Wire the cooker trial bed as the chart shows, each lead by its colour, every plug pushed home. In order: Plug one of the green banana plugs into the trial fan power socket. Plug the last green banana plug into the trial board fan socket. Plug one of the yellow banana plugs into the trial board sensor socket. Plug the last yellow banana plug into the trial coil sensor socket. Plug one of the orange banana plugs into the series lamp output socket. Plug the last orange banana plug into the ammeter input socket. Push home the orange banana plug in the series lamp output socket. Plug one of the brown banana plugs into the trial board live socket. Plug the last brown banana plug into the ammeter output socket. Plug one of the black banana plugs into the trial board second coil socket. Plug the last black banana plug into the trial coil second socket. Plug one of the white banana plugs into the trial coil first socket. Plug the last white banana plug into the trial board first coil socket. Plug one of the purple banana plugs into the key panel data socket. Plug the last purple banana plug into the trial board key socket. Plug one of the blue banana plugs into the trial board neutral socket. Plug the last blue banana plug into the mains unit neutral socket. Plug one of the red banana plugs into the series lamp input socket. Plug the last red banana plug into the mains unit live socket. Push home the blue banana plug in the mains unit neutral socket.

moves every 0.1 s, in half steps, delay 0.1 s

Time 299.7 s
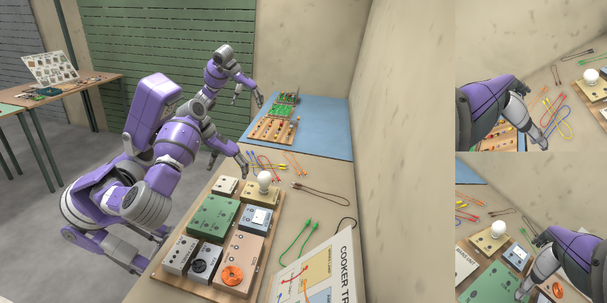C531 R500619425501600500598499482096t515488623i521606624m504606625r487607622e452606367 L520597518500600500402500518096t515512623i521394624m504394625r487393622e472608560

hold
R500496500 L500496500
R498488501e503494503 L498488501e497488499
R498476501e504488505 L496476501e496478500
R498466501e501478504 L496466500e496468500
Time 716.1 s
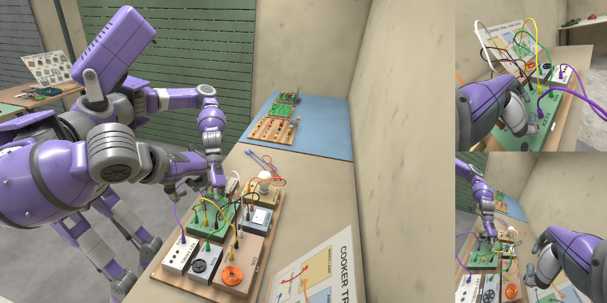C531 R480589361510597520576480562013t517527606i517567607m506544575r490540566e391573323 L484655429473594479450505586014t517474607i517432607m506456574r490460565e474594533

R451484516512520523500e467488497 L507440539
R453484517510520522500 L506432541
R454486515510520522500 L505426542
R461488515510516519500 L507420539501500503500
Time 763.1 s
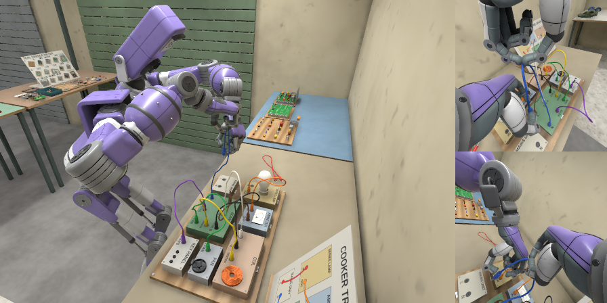C531 R501591439518597514593479531000t517540608i519553608m507544563r490543557e427581371 L497614448460591491440482578014t517473607i517433608m507456574r490460566e480569544

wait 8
L502500500t500495500i500505500
L504500501
Li501505500
Li501505500
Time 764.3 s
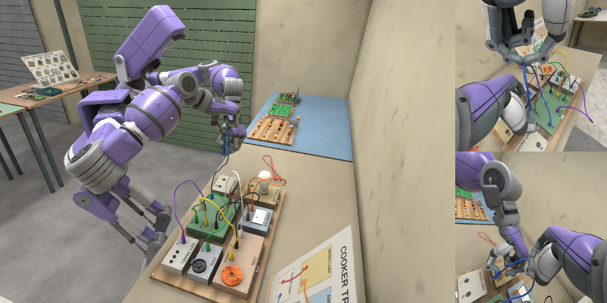C531 R501591439518597514593479531000t517540608i519553608m507544563r490543557e427581371 L498614448460591491440482578007t518468607i518437608m507456574r490460566e480569544

Lt500499500i501505500
Lt500499500i500505500
Lt500497500i500505500
Lt500497500i500505500
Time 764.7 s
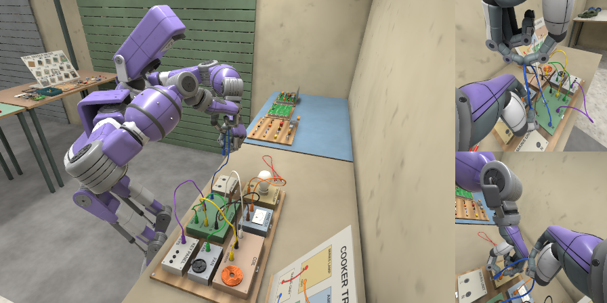C531 R501591439518597514593479531000t517540608i519553608m507544563r490543557e427581371 L498614448460591491440482578003t518467607i518442608m507456574r490460566e480569544

Lt500496500i501505500
Li501504500
Lt500501499i500501499
Lt501496497i501505497m500500499r500499499
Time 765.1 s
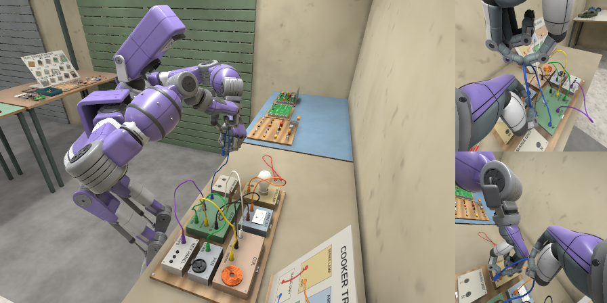C531 R501591439518597514593479531000t517540608i519553608m507544563r490543557e427581371 L498614448460591491440482578000t517464607i519446609m507456574r490460566e480569544

Lt501492495i501509494m500500497r500500497
Lt501489495i502510494
Lt501490495m500500497r500500497
Lm500500497r500500497
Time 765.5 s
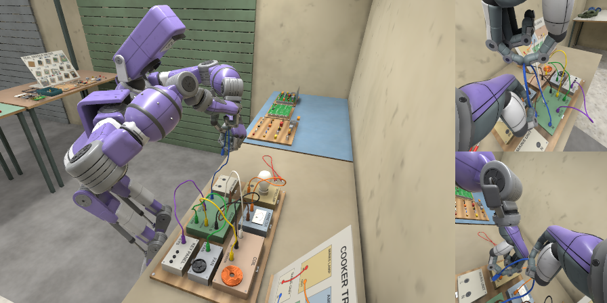C531 R501591439518597514593479531000t517540608i519553608m507544563r490543557e427581371 L497614448460591491440482578000t518464606i519447608m507456571r490460563e480569544

Li502510494m500500497r500500497
Lt501490495m500500497r500500497
hold
Lm500500497r500499497
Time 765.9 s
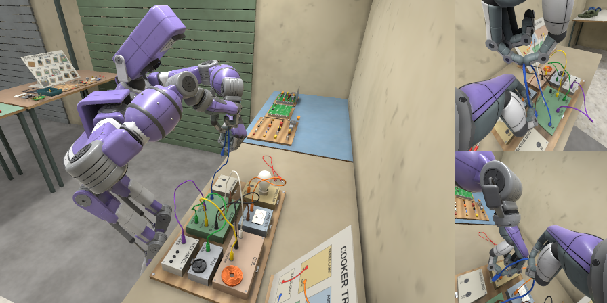C531 R501591439518597514593479531000t517540608i519553608m507544563r490543557e427581371 L497614448460591491440482578000t518464606i520447608m507456567r490460560e480569544

Rt500502497i500499498m500500502r500499502
Rt500494499i499507499m500499505r500498506 Lt501489494i502511493m500500497r500499498
Rt500488500i499513499m500500507r500497507
Rt500488500i499513500m500500505r500499506 Lm500499498r500499499
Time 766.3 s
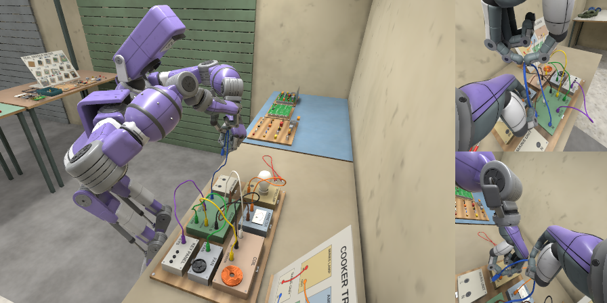C531 R501591439518597514593479531000t517537606i519556607m507544567r490542560e427581371 L498614448460591491440482578000t518464607i519447609m507456565r490459557e480569544

Rt500492500i499508500r500499504
Rm500500505
Lr500499499
R500498500
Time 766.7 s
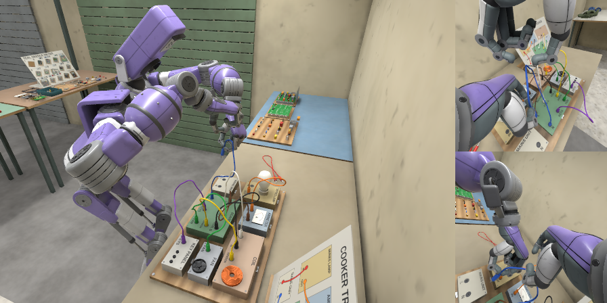C531 R501591439518597514593479531013t517527606i517567607m507544573r490540566e427581371 L497614448460591491440482578000t518464607i519447609m507455563r490458556e480569544

R495480497
R490458490 L500502500
R481460467499498494500 L494518511497502497500
R473476442499496486500 L489538525496504491500
